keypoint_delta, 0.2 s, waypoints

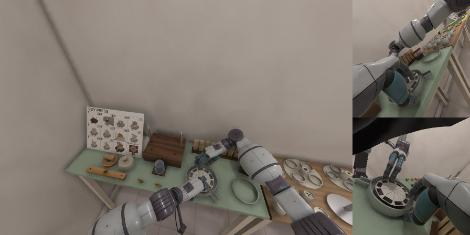R 166 701 430, -40 91 -11, -88 -41 -24, 45, tips 21 26 153, 33 90 155, 9 90 154. L 115 701 277, 31 91 26, -72 41 -56, 44, tips 22 -26 153, 34 -90 154, 9 -91 155. Base. Head 6 38. Camera 742, 0 62 79, 100 0 0

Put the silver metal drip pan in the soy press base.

R497500494504502501496498499t500501501i500500500m500500500 L504500506t500500500i500500500m500499500 B500500500
